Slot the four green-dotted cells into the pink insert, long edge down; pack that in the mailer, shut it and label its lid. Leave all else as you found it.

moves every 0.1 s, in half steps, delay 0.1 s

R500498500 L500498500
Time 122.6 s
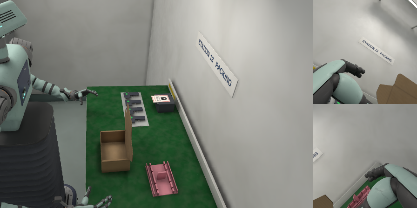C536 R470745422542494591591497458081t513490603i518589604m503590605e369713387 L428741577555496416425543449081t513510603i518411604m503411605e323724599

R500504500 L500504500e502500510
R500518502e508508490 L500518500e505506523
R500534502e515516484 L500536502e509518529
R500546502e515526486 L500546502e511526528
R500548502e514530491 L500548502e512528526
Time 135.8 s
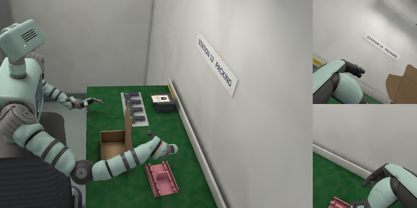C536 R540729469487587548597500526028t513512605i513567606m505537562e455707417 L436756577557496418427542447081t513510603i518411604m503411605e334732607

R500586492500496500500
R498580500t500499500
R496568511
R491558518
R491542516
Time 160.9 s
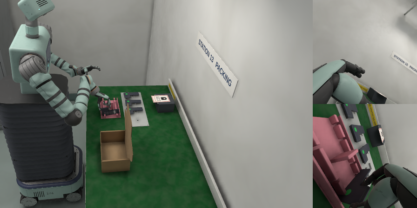C536 R451764587513590459598496522025t513512605i512562605m506537553e418735526 L416756676558496418427542446081t513510603i518411604m503411605e314732706

R498472498t501505499m500500502
R498478498i501494499m500500502
R500488498500500500500i500495499
hold
Rm500500501
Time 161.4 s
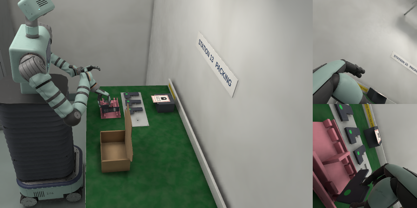C536 R451759587513591460597496522025t513512604i513562605m505537555e417736527 L416755676558496418427542446081t513510603i518411604m503411605e314732706

hold
Rt501506500i501493499
R500500500499500504500t501508499i501491498
R502502502500498510500i501490498m500500498e511490502
R504504501500498512500t500509499
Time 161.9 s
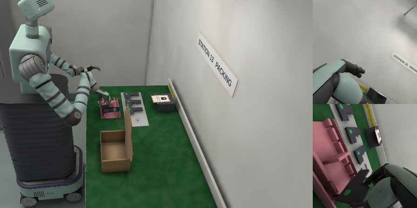C536 R451759587511591459598498522024t513513604i512562605m505537556e417736528 L416755676558496418427542446081t513510603i518411604m503411605e314732706

R504504499498498511500
R502506498499498506500m500501498
R500508498
R500508498502500502500
R499508496
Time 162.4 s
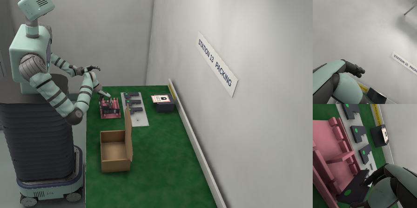C536 R452761587505591459597505524025t513512604i512562605m505538553e419734527 L416756676558496418427542446081t513510603i518411604m503411605e314732706

R497508496502500502500
R498508498503500504500
R500508498503500504500
R500508498
R499508496502500502500
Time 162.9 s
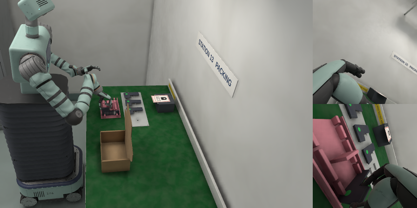C536 R452764587503592460597507524025t513512604i512562605m505538553e419733526 L416756676558496418427542446081t513510603i518411604m503411605e314732706

R497508496
R498504498
hold
hold
Rt501507499i501494499
Rt500502500i500498500
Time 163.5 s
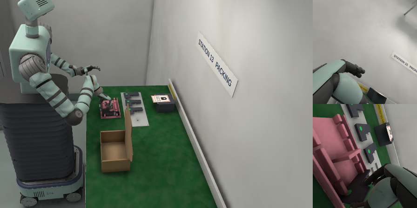C536 R452766587502592461597508524025t513512604i512562605m505538553e420733525 L416756676558496418427542446081t513510603i518411604m503411605e314732706

Rt500499500i500501500
Rt500498500i500501500
Rt500498500i500502500
Rt500497500i500502500
Rt500494500i500508500m500499502
Rt500496500i501510500m500499505
Ri502510500m500498506
Ri502508500m500499506
R498496498m500500505
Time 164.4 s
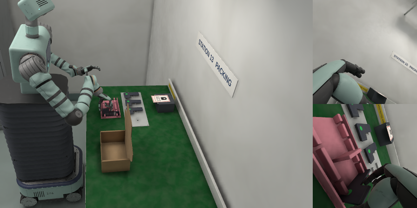C536 R452766587502592461597508524035t513506604i512572605m505537557e419733525 L416755676558496418427542446081t513510603i518411604m503411605e314732706

R498484500i502504500
R500470500i502502500e505498505
R502450500502500500500i500498500e505498507
R510440498506500501500i499496500e507496507
R530456498517502503500i499496500
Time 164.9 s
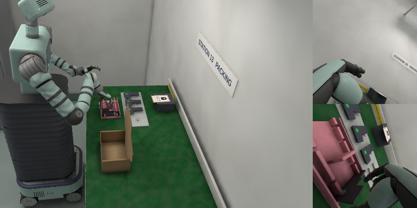C536 R452760587502592462597508524038t513506604i514577605m505537562e420733526 L416756676558496418427542446081t513510603i518411604m503411605e314732706

R553478498529504503500
R565492500535502503500
R567500499535502503500
R567502499537502503500
R565502500537502503500
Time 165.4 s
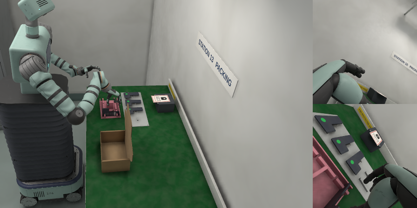C536 R466755588498599486597506523036t513506604i513573605m505537562e424726519 L416756676558496418427542446081t513510603i518411604m503411605e314732706

R565504500537502503500
R567506499537504503500
R565512502537504503500
R560522505533502502500
R543536510525502501500
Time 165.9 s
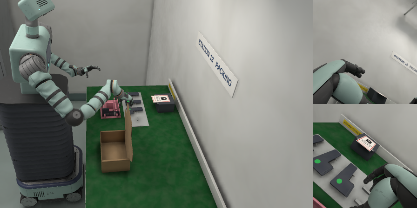C536 R485757590493598520598502522036t513506604i513573605m505537562e423725515 L416756676558496418427542446081t513510603i518411604m503411605e314732706

R523546514516502501500
R507542513
R498530511
R497514505502500498500
hold
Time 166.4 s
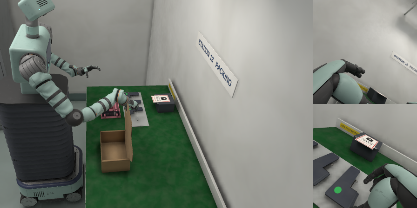C536 R491767594492594533598501521036t513506604i513573605m505537562e422729519 L416756676558496418427542446081t513510603i518411604m503411605e314732706

hold
hold
R498504500
R499512504
R497520507
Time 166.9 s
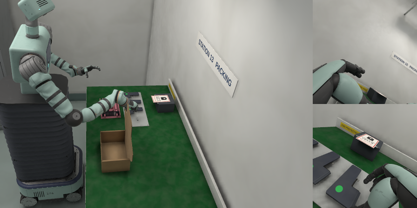C536 R491769594493594533598500521036t513506604i513573605m505537562e421730519 L416756676558496418427542446081t513510603i518411604m503411605e314732706

R495524507
R497520507
R497514505
hold
hold
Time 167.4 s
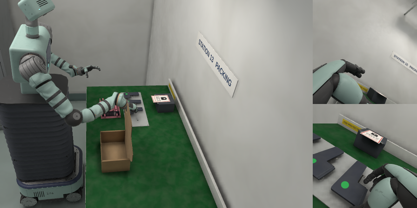C536 R490775596493594533598500521036t513506604i513573605m505537562e420732522 L416756676558496418427542446081t513510603i518411604m503411605e314732706

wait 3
R500496498
hold
hold
Rt500502500i500496500
Rt500504500i500494500
Rt500504500
Rt500504500i500495500
Rt500504500i500495500
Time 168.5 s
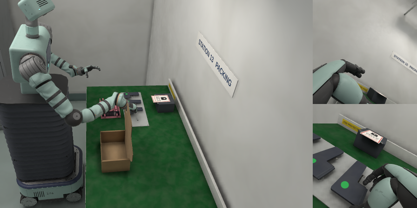C536 R491775596493594533598500521031t513509604i513568605m505537562e420732522 L416756676558496418427542446081t513510603i518411604m503411605e314732706

Rt500504500
Rt500504500i500495500
Rt500504500
Rt500503500i500497500
Rt500506499i500495499m500500497
hold
Rt500507499i500494499
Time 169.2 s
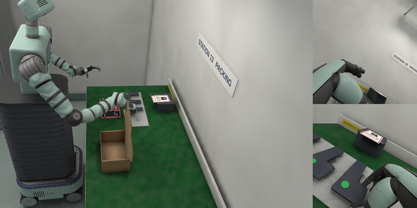C536 R491775596493594533598500521024t513513604i513563605m505537561e420732522 L416756676558496418427542446081t513510603i518411604m503411605e314732706

Rm500500497
hold
Rm500500497
R500496498
R500486498t500505500i501495500
R498472498
R498458500
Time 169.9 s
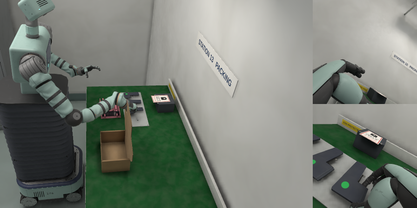C536 R491773596493594533598500521024t512513604i512563605m506537556e420732522 L416756676558496418427542446081t513510603i518411604m503411605e314732706

R498446500t500504500
R496440499502500502500i500496499m500500501
R491438498
R481432497504500501500
R469432498504500501500t501505500i501496500
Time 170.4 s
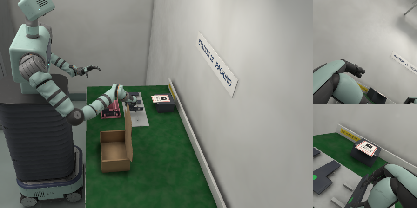C536 R489758596492593535598500521024t512513605i512562605m505537557e423728519 L416756676558496418427542446081t513510603i518411604m503411605e314732706

R454446503492500500500
R446466506477500496500
R447480508468498494500
R451490509464498493500t500504499i500496499
R455494511466500492500t499502500i499499500m500500506
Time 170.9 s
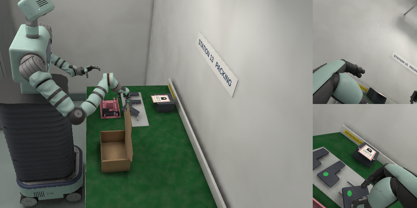C536 R477748597496598519598500521018t513517605i513559605m505537557e425725517 L416755676558496418427542446081t513510603i518411604m503411605e314732706

R472496505479500496500t499505500i499496500
hold
Rt500505500i500496500
R498498498500500500500t500505500i500496500
R498496498t500505500i500496500
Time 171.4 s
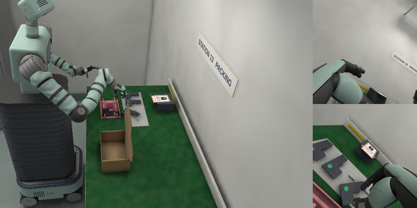C536 R473748597499600506598500521010t513523605i513554605m506537563e427724521 L416756676558496418427542446081t513510603i518411604m503411605e314732706

Rt500505500i500496500
Rt500505500i500496500
Rt500505500i500496500
Rt500505500i501495500
Rt500505500i501495500
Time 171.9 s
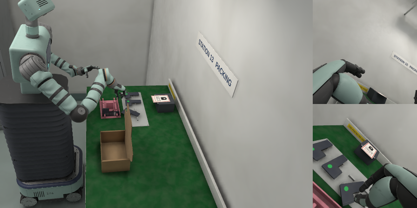C536 R473747597499600506598500521000t513530605i513549605m506537563e427724522 L416756676558496418427542446081t513510603i518411604m503411605e314732706

Rt500499500i500499500
R492502501t500491500i499509500
R481506508502500498500t500485500i499516500
R466510515503500495500t500481500i499520500
R451516521505498495500t500480500i500520500
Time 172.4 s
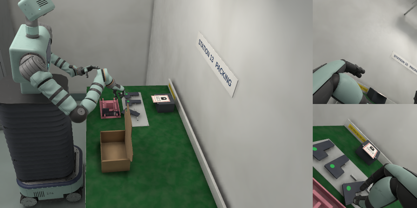C536 R470749599500600507598499521011t513523605i513556606m506537563e426725522 L416756676558496418427542446081t513510603i518411604m503411605e314732706

R446518525507498495500i500514500
R446520525505500495500
R457516520504500497500
R470510514504500497500
R483504507
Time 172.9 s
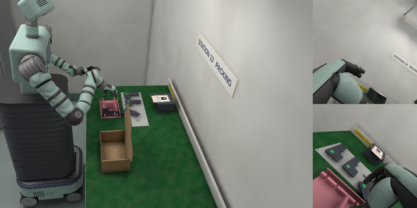C536 R457754605504599511597494522036t513506605i513573606m506537563e420733524 L416756676558496418427542446081t513510603i518411604m503411605e314732706

R494498501
hold
hold
R500506498
R498516498500498500500
R497526496
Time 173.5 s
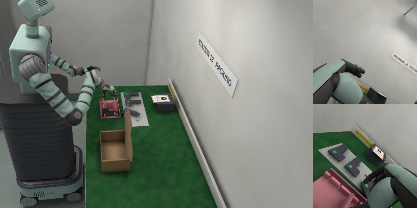C536 R456755606505599512597493522036t513506605i513573606m506537563e419734525 L416756676558496418427542446081t513510603i518411604m503411605e314732706

R497534496
R498534498
R500530498e497500494
R500522498
R498516498
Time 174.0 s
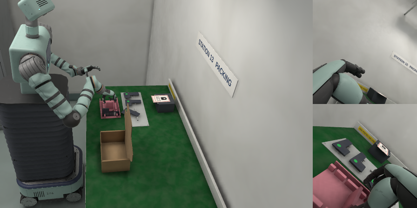C536 R456764606504599511597493522036t513506605i513573606m506537563e417735523 L416756676558496418427542446081t513510603i518411604m503411605e314732706

hold
hold
hold
R500498498t500505500i500496500
hold
hold
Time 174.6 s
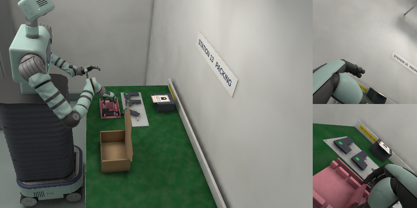C536 R456767606504599512597493522036t513506605i513572606m506537563e416735523 L416756676558496418427542446081t513510603i518411604m503411605e314732706

Rt500504500i500496500
Ri500496500
Rt500499500i500495500
Rt500498500i500495500
Rt500500499i500499500
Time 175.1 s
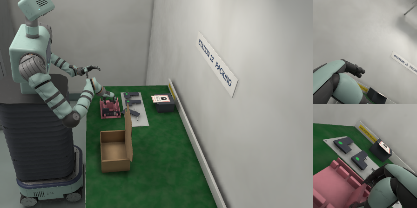C536 R456767606504599512597493522028t513510605i513566606m506537563e416735523 L416756676558496418427542446081t513510603i518411604m503411605e314732706

Rt500507499i500494499m500500499
Rt501514498i501488497m500500497
Rt501517498i502484497
Rm500500497
Rt501518497i502484496m500500497
hold
Ri501483496m500500497
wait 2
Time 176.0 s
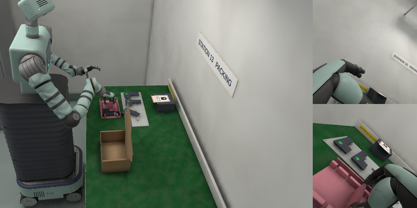C536 R456767606504599512597493522025t513512604i513563605m506537557e416735523 L416756676558496418427542446081t513510603i518411604m503411605e314732706

R493496497m500500498
R487496496
R481496496
R477496494m500500498
R478496494
R485496495
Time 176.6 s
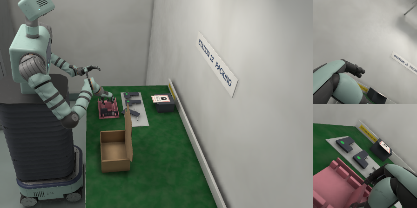C536 R453767605504599512597493523025t512512604i513563605m506537554e414736522 L416756676558496418427542446081t513510603i518411604m503411605e314732706

hold
R496496499
R498496498
hold
Rt501513498i501488498
Rt500504500i500496500
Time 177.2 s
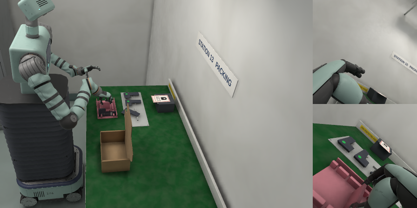C536 R451767605504599512597493522025t512512604i513563605m506537553e413737521 L416756676558496418427542446081t513510603i518411604m503411605e314732706

Rt500499500i500501500
Rt500498500i500501500
Rt500498500i500501500
Rt500498500i500502500
Rt500495500i500506500m500500501
Ri500506500m500499505
Rt500498500m500499506
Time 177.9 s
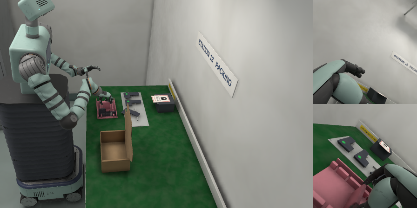C536 R451766605504599512597493522031t512509604i512567605m506537553e413737521 L416756676558496418427542446081t513510603i518411604m503411605e314732706

Rm500499506
R498496498m500500505
R498486498
R498472498
R502454498e513492506
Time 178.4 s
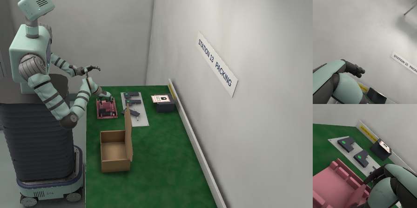C536 R451766605504599512597493522035t512506604i512572605m506536561e413737521 L416756676558496418427542446081t513510603i518411604m503411605e314732706

R505442495502504500500e516492509
R522454486504516501500e508498509
R536474477507528503500e500502508
R543488471509534502500
R545498471508534500500
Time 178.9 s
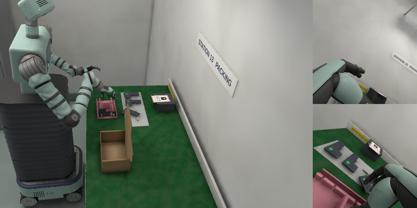C536 R456755602505599514599494511035t512506604i512572605m506536562e416736523 L416756676558496418427542446081t513510603i518411604m503411605e314732706

R546502473506534501500
R544502473507534503500
R546504473509534502500
R546504473508534500500e504500509
R546508473508534500500
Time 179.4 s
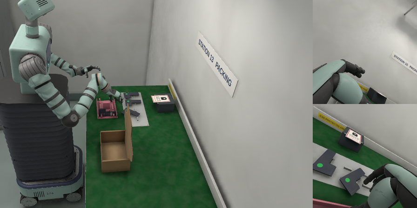C536 R469756595507598520598497478035t512506604i512572605m506536562e414738526 L416756676558496418427542446081t513510603i518411604m503411605e314732706

R545516477508532500500
R535532489506524501500
R524544499502514500500
R513538504
R505526503500502500500
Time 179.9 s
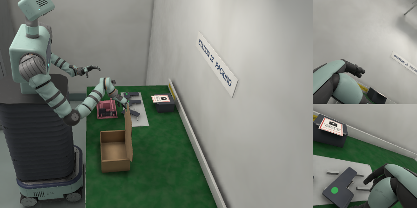C536 R480763591512597523589500454035t512507604i512572605m506536562e415738530 L416756676558496418427542446081t513510603i518411604m503411605e314732706

R500512500
hold
R498498498
hold
hold
R500504502
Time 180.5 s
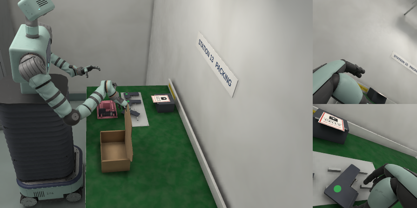C536 R481767592512597523589500454035t512507604i512572605m506536562e415739530 L416756676558496418427542446081t513510603i518411604m503411605e314732706

R501512504e506496497
R501520506502498498500
R503526507
R503522506
R500514502
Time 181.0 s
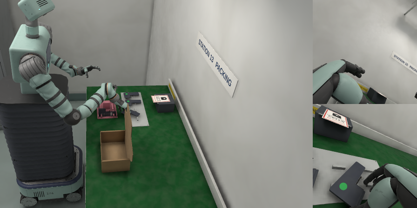C536 R482773594512596523589500454035t512507604i512572605m506536562e416738530 L416756676558496418427542446081t513510603i518411604m503411605e314732706

R498506500
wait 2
Rt501503500i501498500
Rt501505500i501495500
hold
Rt500505500i500495500
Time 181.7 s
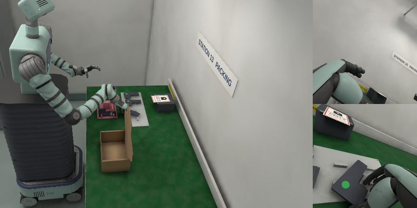C536 R482775594512596524589500454031t513509604i513569605m506536562e416738531 L416756676558496418427542446081t513510603i518411604m503411605e314732706

Rt500504500i500495500
Rt500504500i500495500
Rt500504500i500495500
Rt500501500i500498500
Rt500505499i500495499m500500499
Rt500506499i500494499m500500497
Rt500508499i500493499
Ri501493499m500500497
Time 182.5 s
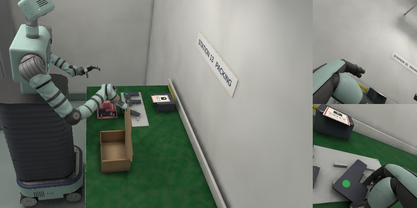C536 R482775594512596524589500454024t513513604i512563605m506536560e416738531 L416756676558496418427542446081t513510603i518411604m503411605e314732706

Rm500500497
hold
Rm500500497
R500496500
R500486500t500506499i500494499m500501498
R498474498
R498462498i500495499m500501500
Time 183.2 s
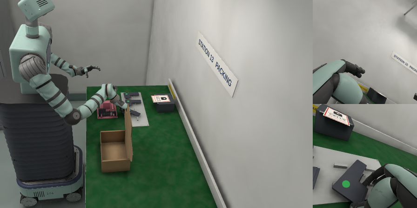C536 R482774594512596524589500454024t513514604i513563605m506536555e416738531 L416756676558496418427542446081t513510603i518411604m503411605e314732706

R500450498t501505500
R500448498500494500500m500500501e513488495
R500450498500486500500
R500458498500478500500
R500466498500470500500
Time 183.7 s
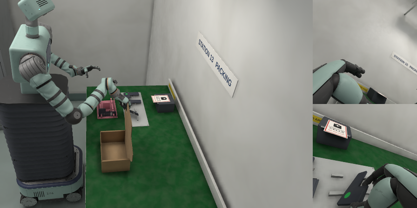C536 R482762594511596524591500459024t513513605i512563605m506537556e418736530 L416756676558496418427542446081t513510603i518411604m503411605e314732706

R500472498500466500500t500505500
R500476498500466500500m500500501
R500478498500468500500
R500478498500468500500
R500478498500466500500e514472469
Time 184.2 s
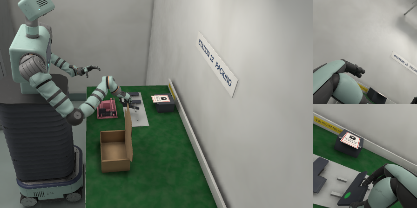C536 R482755594503597526599500488024t513513605i512563605m506537556e421730522 L416756676558496418427542446081t513510603i518411604m503411605e314732706

R500478498500466500500e513470471
R502480498502470500500e510476478
R500482498502476500500
R498488498500482500500
R500490498500488500500
